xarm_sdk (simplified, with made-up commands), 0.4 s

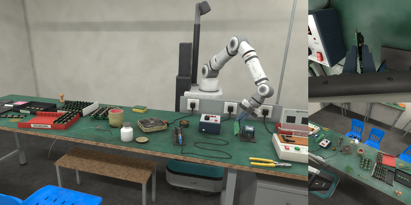R 249 -530 80, -53 2 -85, 85 -5 -53, 8. Base. Camera 65 -1839 569, -24 92 -30, 97 25 0
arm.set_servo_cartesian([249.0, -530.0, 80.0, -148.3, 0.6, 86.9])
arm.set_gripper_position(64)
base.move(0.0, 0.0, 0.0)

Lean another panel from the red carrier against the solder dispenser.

arm.set_servo_cartesian([261.9, -529.9, 48.4, -137.1, 0.5, 86.8])
arm.set_gripper_position(0)
